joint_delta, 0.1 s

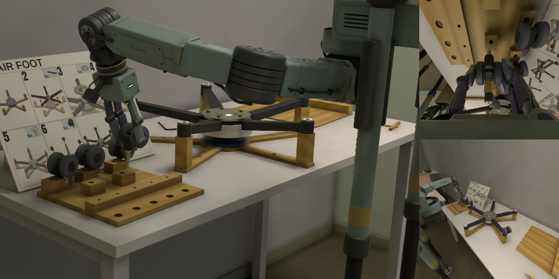R joints -96 97 82 93 63 98 -91, 578 328 130, 1 -33 -95, 100 1 1, 48. Torso joints 600. Base. Camera -487 1323 513, 62 -74 -26, -76 -65 3

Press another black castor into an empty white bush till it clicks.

R489515473586463527535491 B500500500
